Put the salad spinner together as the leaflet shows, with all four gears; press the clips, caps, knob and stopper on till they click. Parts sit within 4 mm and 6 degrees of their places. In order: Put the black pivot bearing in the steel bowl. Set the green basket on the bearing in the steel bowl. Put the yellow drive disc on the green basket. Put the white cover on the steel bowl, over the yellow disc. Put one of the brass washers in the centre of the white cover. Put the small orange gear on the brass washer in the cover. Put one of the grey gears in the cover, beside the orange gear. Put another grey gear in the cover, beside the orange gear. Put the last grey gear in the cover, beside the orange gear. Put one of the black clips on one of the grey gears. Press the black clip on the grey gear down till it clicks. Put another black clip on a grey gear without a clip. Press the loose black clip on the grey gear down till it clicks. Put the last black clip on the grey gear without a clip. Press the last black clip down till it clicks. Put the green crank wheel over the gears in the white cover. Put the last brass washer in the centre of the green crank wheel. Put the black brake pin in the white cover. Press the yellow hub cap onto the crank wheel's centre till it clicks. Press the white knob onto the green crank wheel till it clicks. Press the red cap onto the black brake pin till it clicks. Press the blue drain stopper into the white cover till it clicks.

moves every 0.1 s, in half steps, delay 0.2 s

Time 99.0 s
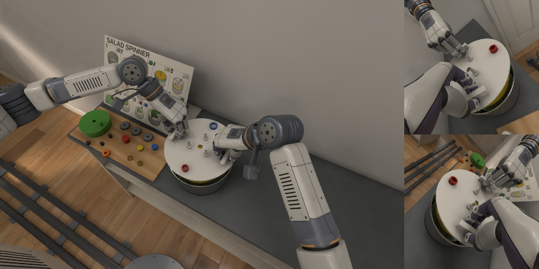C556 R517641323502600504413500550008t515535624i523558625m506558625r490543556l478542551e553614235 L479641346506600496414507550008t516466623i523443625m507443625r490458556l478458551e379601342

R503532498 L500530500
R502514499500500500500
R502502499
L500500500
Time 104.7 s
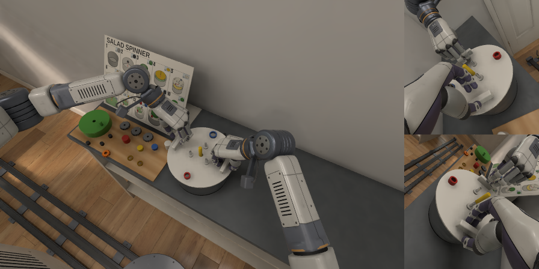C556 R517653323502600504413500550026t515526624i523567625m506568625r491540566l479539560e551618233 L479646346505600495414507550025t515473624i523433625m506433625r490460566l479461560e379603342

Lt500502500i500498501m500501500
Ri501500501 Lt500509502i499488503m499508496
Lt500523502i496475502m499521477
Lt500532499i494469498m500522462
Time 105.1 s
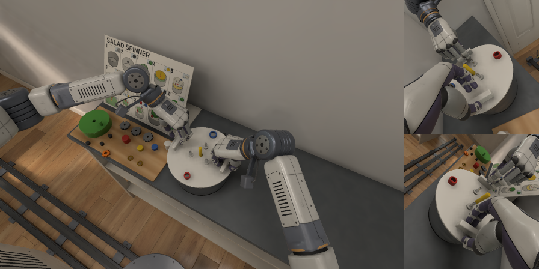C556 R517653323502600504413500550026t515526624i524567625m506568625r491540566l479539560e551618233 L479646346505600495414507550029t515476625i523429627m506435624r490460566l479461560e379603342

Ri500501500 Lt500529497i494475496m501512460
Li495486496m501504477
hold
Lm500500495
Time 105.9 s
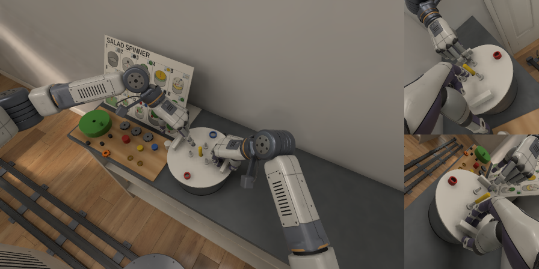C556 R517653323502600504413500550026t515526624i524567625m506568625r491540566l479539560e551618233 L479646346505600495414507550072t515512623i515394623m506457574r490460566l479461560e379603342

R500486500 L478494499500494500500t501483500i500518498
R502470499 L454488497501486502500t500484497i500516497
R509458499504504502500 L425488495502476503500t500488491i500513487
R521454497506510506500 L407492491502470503500t501488484i501512485e394474481
R538464494508518509500 L402508490502468503500t501489486i501511488e388472470
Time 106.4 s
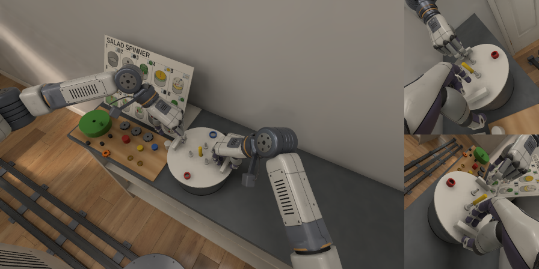C556 R518648323502600505414499551027t515526624i524568626m506568625r491540566l479539560e552616233 L471644345505600496409506542042t515493620i515415619m506457574r490460566l479461560e369601340

R552476493510526513500 L406524490502470503500t501488491i501509495
R560484493512530516500 L416548491500468504500t499497499i500501499l500500499
R560486493513530518500 L430566492500468504500t500496500i500503500l501500500
R560486493512528516500 L443582494500468504500l501500500
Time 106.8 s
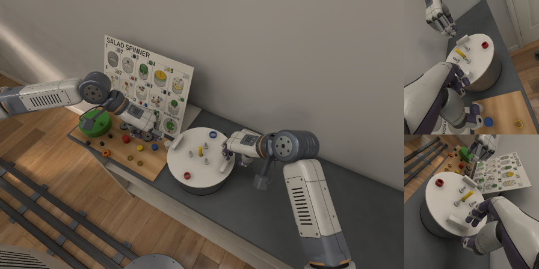C556 R527642322495599512424488563027t515526624i524568626m506568625r491540566l479539560e555615225 L452648344503600498402503521023t516480607i516427608m506457574r490460566l479461560e349596334

R560484493512528516500 L451588496502470503500t501497499l500500501
R560484493512530516500 L457592497502470503500t500500499i500503499l499500500
R558486492512530516500 L463588496502474503500t500494498i501508497m500500497r500499498l500500498
R549488492510524513500 L476572498501484502500t500498499i500503499m500500499r500499500l500500499
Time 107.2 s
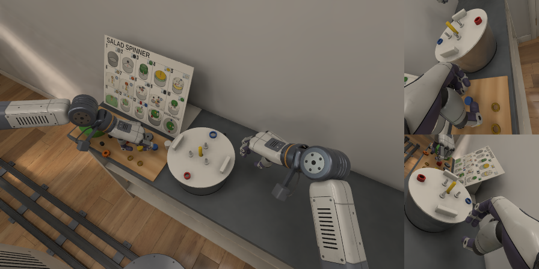C556 R539639321486597522440474576027t515526624i524568626m506568625r491540566l479539560e557616215 L442665343501600499400501499020t516478607i517429608m506457574r490460566l479461560e340598327

R539490496508518509500 L488554500t501500500i500498501m500500501r500500501
R522496499506512506500 L497530499l500500501
hold
R500500500
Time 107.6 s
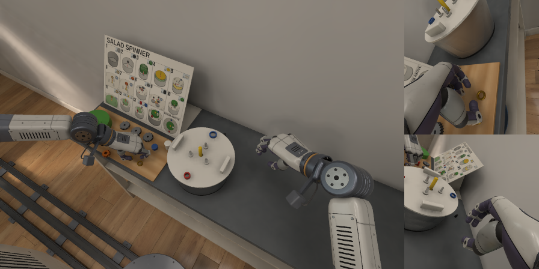C556 R547636320483594530453466581027t515526624i524568626m506568625r491540566l479539560e557617210 L438677342500600500400500492017t517476606i517431607m506457574r490460566l479461559e339601325

hold
hold
L504514500
L506526499
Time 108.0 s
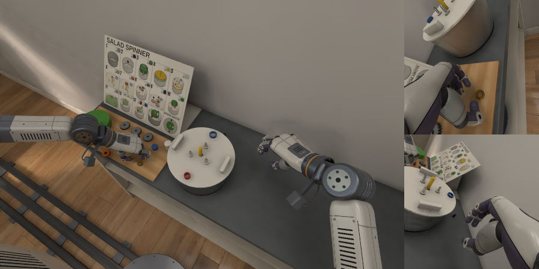C556 R547636320483594530454465582027t515526624i524568626m506568625r491540566l479539560e557617209 L438677342500600500400500492018t517476606i517430607m506457574r490460566l479461559e339601325

L506534499
L504530500
L503524498
L500516500
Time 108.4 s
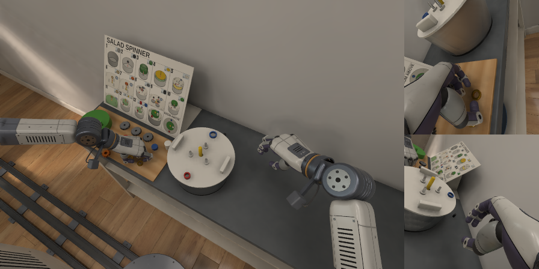C556 R547636320483594530454465582027t515526624i524568626m506568625r491540566l479539560e557617209 L440683342500600500400500492018t517476606i517430607m506457574r490460566l479461559e341605324

L500512500
L500510500
hold
L497506499501498502500i499498501
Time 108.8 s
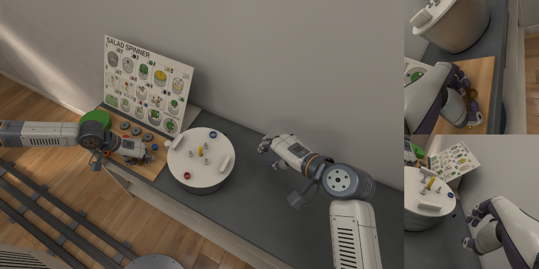C556 R547636320483594530454465582027t515526624i524568626m506568625r491540566l479539560e557617209 L440685342500600500400500492018t517477606i517431607m506457574r490460566l479461559e342606324

Lt500500501
Li499498502
hold
L500504500t500495500i500504501
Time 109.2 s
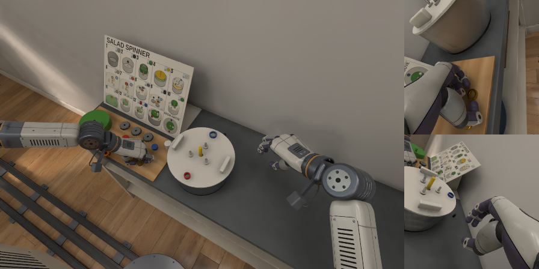C556 R547636320483594530454465582027t515526624i524568626m506568625r491540566l479539560e557617209 L440685342500600501400500491018t517476606i517430607m506457574r490460566l479461559e342606324

L500502500t501495500
L498500501
Li500504501
Lt500499500i500504500
Lt499503500i500505500
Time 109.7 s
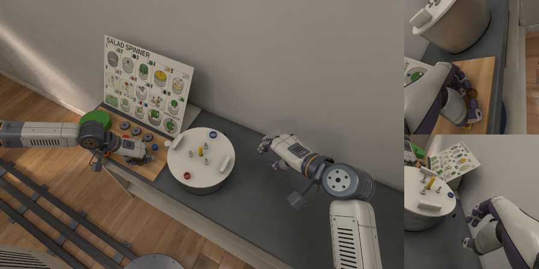C556 R547636320483594530454465582027t515526624i524568626m506568625r491540566l479539560e557617209 L440685342500600500400500491011t518471606i517434607m506457574r490460566l479461559e342606324

Li501505500
Li501505500
Li500505500
Li500505500
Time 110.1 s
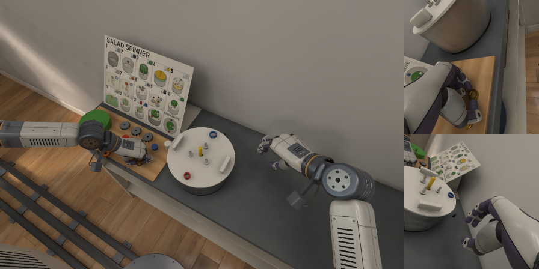C556 R547636320483594530454465582027t515526624i524568626m506568625r491540566l479539560e557617209 L440685342500600500400500491011t517474606i518440608m506457574r490460566l479461559e342606324

Lt501498499i500501499m500500499r500500499
Lt501495499i501502498m500500497r500500497l500500497
Ll501500497
Li501504498m500500497r500500497
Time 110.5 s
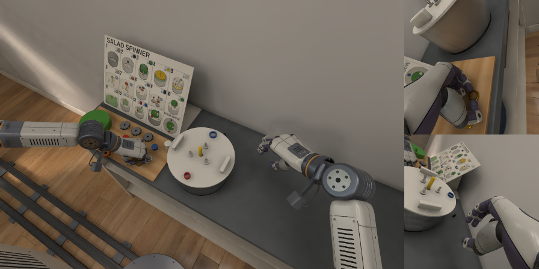C556 R547636320483594530454465582027t515526624i524568626m506568625r491540566l479539560e557617209 L440685342500600500400500491009t518473606i518441607m506457573r490460565l478461559e342606324

L502496499t499498499m500500497r500500497l501499498
L502488499m500500497r500500497l500500498
L500480500m500500497r500500497l500500498
L503470501m500500497r500500497l500500498
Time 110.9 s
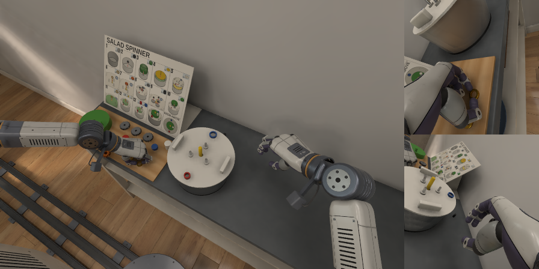C556 R547636320483594530454465582027t515526624i524568626m506568625r491540566l479539560e557617209 L440684342499600500400500491008t518471606i519440608m506457569r490460561l479460555e342605324

L516452500500494500500
L530432496500488500500m500499498r499499498l500499499e504488511
L544416495500480500500e512490516
L553406495500476500500
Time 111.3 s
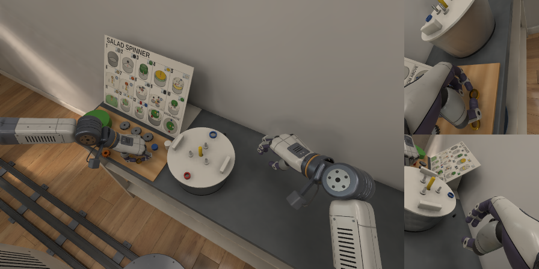C556 R547636320483594530454465582027t515526624i524568626m506568625r491540566l479539560e557617209 L442675342500600500401500487008t518471606i519440608m506456566r490460559l479460553e341603325

L560404495500476500500
L565408492500476500500m500500499r500498499l500499499
L576416491500474500500
L585426490500472500500
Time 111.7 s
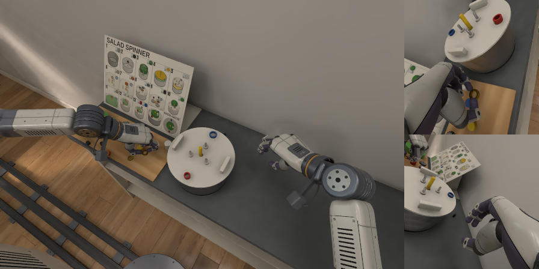C556 R547636320483594530454465582027t515526624i524568626m506568625r491540566l479539560e557617209 L454656341500600500404500471008t518471606i519440608m506456565r490459558l478459553e348604330

L594440491500474500500
L601450490500474500500
L604458488500476500500
L607464489500476500500
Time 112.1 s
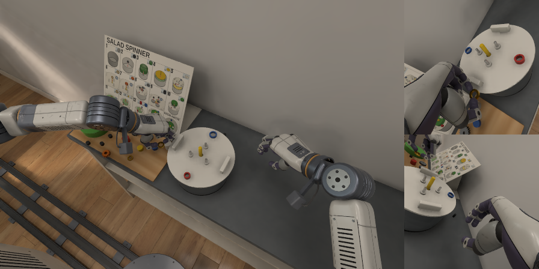C556 R547636320483594530454466582027t515526624i524568626m506568625r491540566l479539560e557617209 L472643339500600500411500453008t518471606i519440608m506456564r490457557l478458552e369610336

L607468489501476502500e633502510
L601474487501476502500e625494504
L574496492502482499500
L539520496
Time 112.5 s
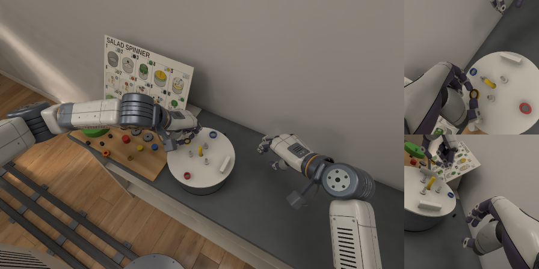C556 R547636320483594530454466582027t515526624i524568626m506568625r491540566l479539560e557617209 L493636337499600500421499439008t518471606i519440608m506456564r490457557l478458552e395611338

L511524498
L500512500500500500500
L500502500
hold
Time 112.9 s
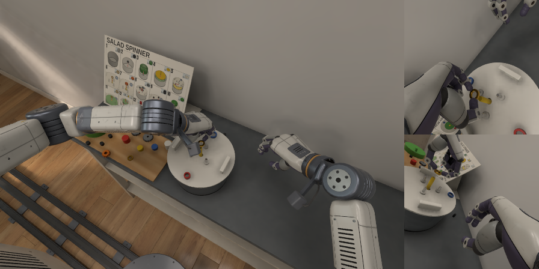C556 R547636321483594530454466582027t515526624i524568626m506568625r491540566l479539560e557617209 L498639336500600500423500436008t518471606i519440608m506456564r490457557l478458552e400612337

hold
hold
R500500500 L496512500
L494524501
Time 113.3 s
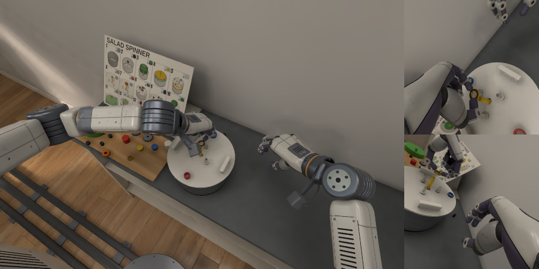C556 R547636320483594530454465582027t515526624i524568626m506568625r491540566l479539560e557617209 L499639336499600500423500436008t518471606i519440608m506456564r490457557l478458552e401612337

L494528501
L497520499
L499514498
L500510500
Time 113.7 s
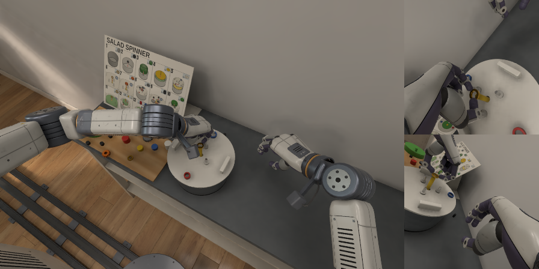C556 R547636320483594530454465582027t515526624i524568626m506568625r491540566l479539560e557617209 L498644336500600500423500436008t518471606i519440608m506456564r490457557l478458552e399614336

hold
hold
hold
L500520500
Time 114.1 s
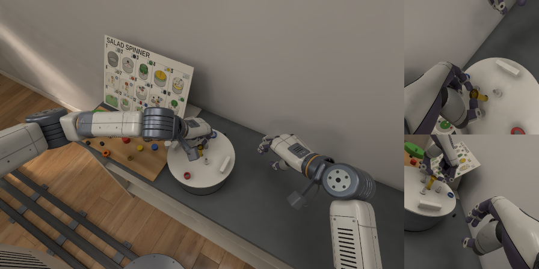C556 R547636320483594530454465582027t515526624i524568626m506568625r491540566l479539560e557617209 L498645336500600500423500436008t518471606i519440608m506456564r490457557l478458552e398615335

L500538500
L500548500
L500544500
L500534500
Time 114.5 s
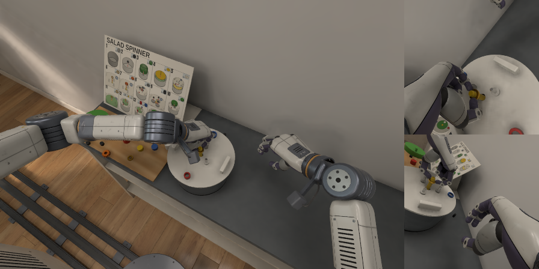C556 R547636320483594530454465582027t515526624i524568626m506568625r491540566l479539560e557617209 L498651336499600500423499436008t518471606i519440608m506456564r490457557l478458552e398617334

L498526501
L500512500
hold
hold
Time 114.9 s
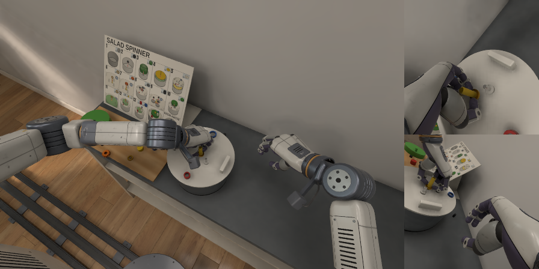C556 R547636320483594530454465582027t515526624i524568626m506568625r491540566l479539560e557617209 L498655336500600501423500436008t518471607i519440608m506456564r490457557l478458552e397619332

L498510501t499499499i500504499
Li500501500
Lt500501500i500499500
Lt500504500i500496499
Lt500506500i500494499
